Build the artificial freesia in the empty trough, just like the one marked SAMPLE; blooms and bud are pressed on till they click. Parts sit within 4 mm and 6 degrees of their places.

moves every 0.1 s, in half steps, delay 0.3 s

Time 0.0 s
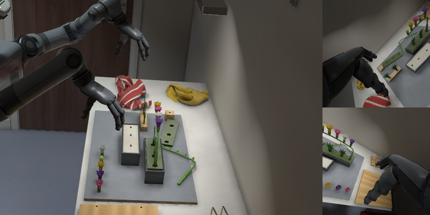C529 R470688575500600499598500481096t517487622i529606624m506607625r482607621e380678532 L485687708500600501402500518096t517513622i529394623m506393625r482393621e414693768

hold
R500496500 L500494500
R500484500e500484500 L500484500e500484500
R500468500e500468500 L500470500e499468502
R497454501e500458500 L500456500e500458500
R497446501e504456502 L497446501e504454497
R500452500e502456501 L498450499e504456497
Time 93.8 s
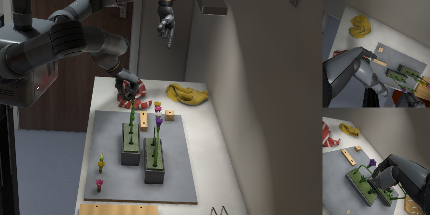C529 R488707654500600500592500539000t517537623i524554624m506554624r486543556e446621566 L518674732475552419465417457070t517512622i529395624m506456575r487459566e436653768

Ri500496498
R499500502501500498500
hold
R498500499
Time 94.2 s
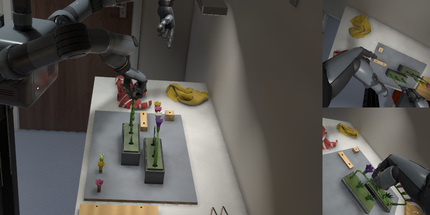C529 R493708656500600500592500539001t517537623i524554624m506554624r486543556e448623568 L518673732475552419465417457070t517512622i529395624m506456575r487459566e436653768

R498502499
R498506499
R497508501
R497508501
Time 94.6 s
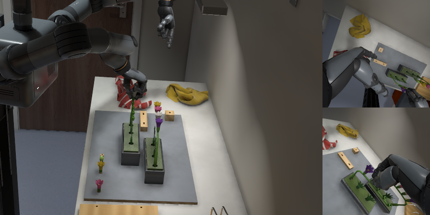C529 R493708656501600501592499539001t517537623i524554624m506555624r486543556e448623568 L518673732475552419465417457070t517512622i529395624m506456575r487459566e436653768

R498506499
R500506500
R500504500
R500504500
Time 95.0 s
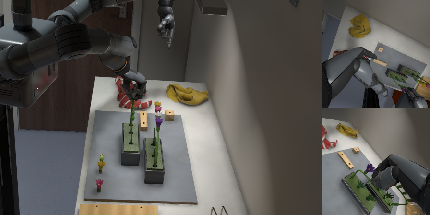C529 R492709656501600501592499539002t517537623i524554624m506555624r486543556e449623568 L518673732475552419465417457070t517512622i529395624m506456575r487459566e436653768

hold
hold
hold
R498502499
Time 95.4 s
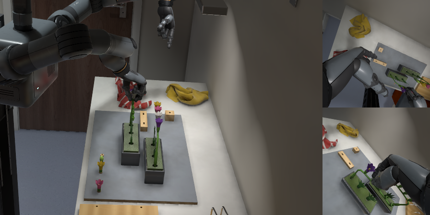C529 R492710656501600501592499539002t517537623i524554624m506555624r486543556e449623568 L518673732475552419465417457070t517512622i529395624m506456575r487459566e436653768

R498506499e500496504
R500510500
R500512500
R501512498
R498516499t501511497m500494498
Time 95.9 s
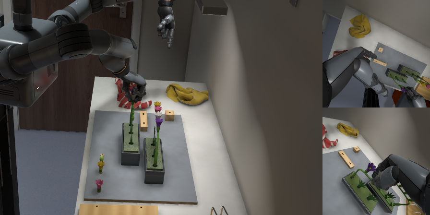C529 R492711656501600501592499539002t517537623i524554624m506555624r486543556e449623569 L518673732475552419465417457070t517512622i529395624m506456575r487459566e436653768

R498516499t501513496i500495498m500493497
Rt501514495
R500512500
Rm500493497
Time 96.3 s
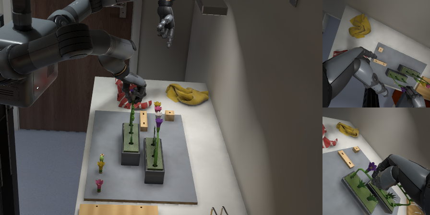C529 R492713656501600501592498539001t517536623i524554624m506554624r486543556e450623570 L518673732475552419465417457070t517512622i529395624m506456575r487459566e436653768

hold
Rt500507498i500498499m500496498
R500508500t500500501i500500501m500499500
Rt500499500i500501500m500501500
R500506500t500499500i500502500m500502501
Rt500499499i500502499m500503500
Rt500498499i500503500m500503500
R498500499t500491500i501511501m500512500r500499504
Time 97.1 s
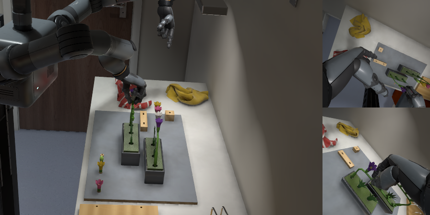C529 R493713656501600501592499539004t517534624i524554624m506555624r486543556e450624570 L518673732475552419465417457070t517512622i529395624m506456575r487459566e436653768

Rt500486500i502517501m500517500r500499505
Rt500487501i502516501m500516501r500499505
Rr500499505
Rm500503500r500499505
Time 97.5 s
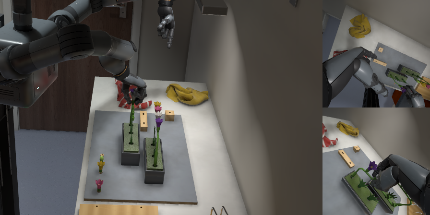C529 R492714656501600501592499539012t517531623i525559624m506560624r486542557e450624570 L518673732475552419465417457070t517512622i529395624m506456575r487459566e436653768

Rr500499504
Ri500501500
R500494500
R500474500
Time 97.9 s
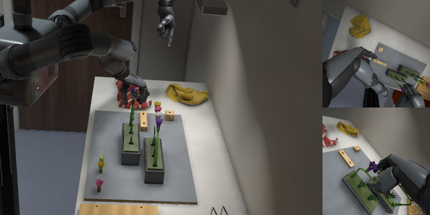C529 R493713656501600501592499539041t516518624i526575625m506576625r487541564e450624570 L518673732475552419465417457070t517512622i529395624m506456575r487459566e436653768

R499452497
R497432489500502500500
R492430476500506500500
R487458446500512500500
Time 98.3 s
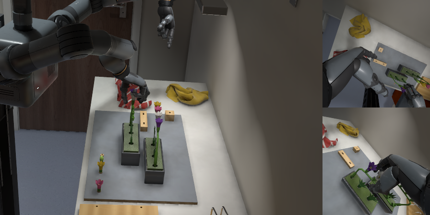C529 R493711656501600501592499539041t516518624i526576625m506576624r487540566e449623569 L518673732475552419465417457070t517512622i529395624m506456575r487459566e436653768

R484490422500520500500e456486450
R483518410499528502500e459490454
R482532414499532502500
R482538421499534502500
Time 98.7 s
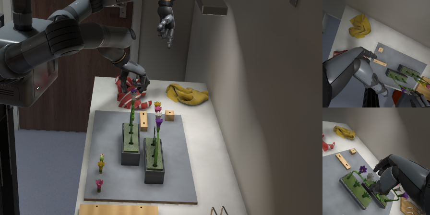C529 R491699650501600501594499535041t516518624i526576625m506576624r487540566e442619562 L518673733475552419465417457070t517512622i529395624m506456575r487459566e436653768

R483538428497536501500
R484538435497536501500
R483536437497536501500
R483536437498536499500e490504488
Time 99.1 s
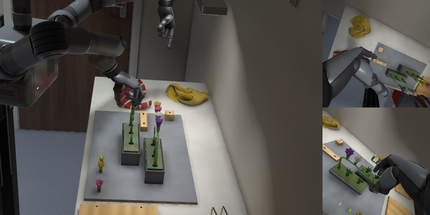C529 R487704632501600501599499512041t516518624i526576625m506576624r487540566e434618552 L518673732475552419465417457070t517512622i529395624m506456575r487459566e436653768

R480536438498536499500e492504489
R479536437499536502500e495508488
R477538436499536502500
R476544433497534501500
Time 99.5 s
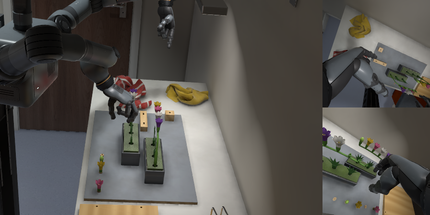C529 R483712618501600501599499485041t516518624i526576625m506576624r487540566e432620549 L518673732475552419465417457070t517512622i529395624m506456575r487459566e436654768

R473548430497534501500
R471554426499532502500
R470564428500528500500
R471574433498520499500
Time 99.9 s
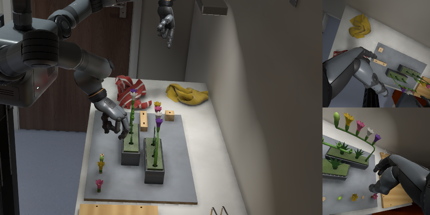C529 R478721604501600500591499460041t516518624i526576625m506576624r487540566e431622545 L518673732475552419465417457070t517512622i529395624m506456575r487459566e436653768

R477578445497514501500
R484578462e524538497
R490572477e529536504
R494556490e529532508
